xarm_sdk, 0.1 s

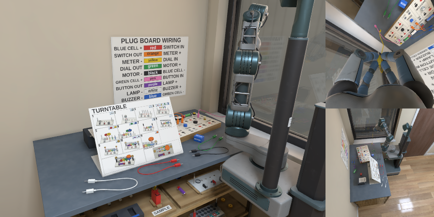R 370 -133 434, 29 -19 -94, 95 -1 30, 16, tips 0 -18 157, 18 0 158, 0 18 157, -18 0 157. Base. Camera -468 866 610, 81 -49 -33, -51 -86 2
arm.set_servo_cartesian([369.8, -132.6, 434.3, 162.2, 10.2, 86.3])
arm.set_gripper_position(86)
arm.move_thumb(0.0, -17.7, 157.5)
arm.move_index(18.2, 0.0, 157.6)
arm.move_middle(0.0, 17.5, 157.1)
arm.move_ring(-18.0, 0.0, 157.2)
base.move(0.0, 0.0, 0.0)

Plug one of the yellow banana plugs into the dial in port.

arm.set_servo_cartesian([369.8, -132.4, 434.4, 162.2, 10.2, 86.4])
arm.set_gripper_position(8)
arm.move_index(18.1, 0.0, 157.6)
arm.move_middle(0.0, 0.3, 148.4)
arm.move_ring(-1.8, 0.0, 149.1)
base.move(-0.1, 0.0, 0.0)
